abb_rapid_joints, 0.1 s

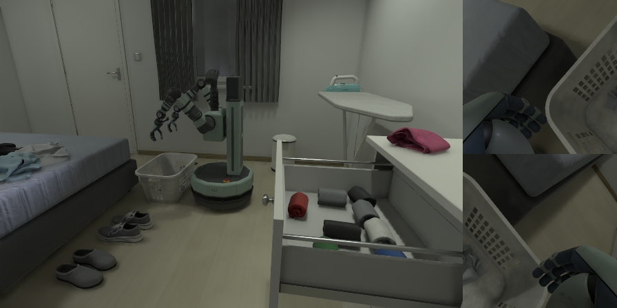R joints 156 2 14 116 12 -19 5, 474 -148 543, -26 0 -97, 97 0 -26, 44, tips 13 11 105, 18 68 105, 3 68 105, -10 68 102. L joints 147 22 37 115 42 -15 -6, 471 149 547, -25 -1 -97, -97 0 25, 44, tips 13 -11 104, 18 -68 105, 3 -68 105, -11 -68 102. Torso joints 249. Base. Camera -468 1945 1066, 19 -93 -32, -98 -19 0
T_ROB_R: MoveAbsJ [156.1,2.1,13.7,115.8,11.7,-18.7,4.5], vmax, fine, tool0;
T_ROB_R: g_MoveTo 43.7;
T_ROB_R: Set_thumb [12.6,11.3,104.5];
T_ROB_R: Set_index [18.2,67.6,105.2];
T_ROB_R: Set_middle [3.4,67.5,105.4];
T_ROB_R: Set_ring [-10.3,67.6,102.4];
T_ROB_L: MoveAbsJ [147.5,21.5,36.6,115.0,42.4,-15.1,-5.5], vmax, fine, tool0;
T_ROB_L: g_MoveTo 43.7;
T_ROB_L: Set_thumb [12.6,-11.3,104.1];
T_ROB_L: Set_index [17.6,-67.7,105.1];
T_ROB_L: Set_middle [3.2,-67.5,105.3];
T_ROB_L: Set_ring [-10.6,-68.2,102.0];
Set_torso [249.5];
Set_base [0.0,0.0,0.0];

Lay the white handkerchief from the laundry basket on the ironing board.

T_ROB_R: MoveAbsJ [156.8,2.1,13.8,115.5,11.7,-19.7,4.5], vmax, fine, tool0;
T_ROB_R: Set_thumb [12.7,11.0,104.6];
T_ROB_R: Set_index [18.1,67.7,105.2];
T_ROB_R: Set_middle [3.4,67.7,105.4];
T_ROB_R: Set_ring [-10.3,67.8,102.4];
T_ROB_L: MoveAbsJ [148.0,21.6,36.7,114.6,42.6,-15.9,-5.8], vmax, fine, tool0;
T_ROB_L: Set_thumb [12.6,-10.6,104.1];
T_ROB_L: Set_index [17.6,-67.5,105.1];
T_ROB_L: Set_middle [3.3,-68.0,104.5];
T_ROB_L: Set_ring [-10.6,-68.0,101.9];
Set_torso [224.7];
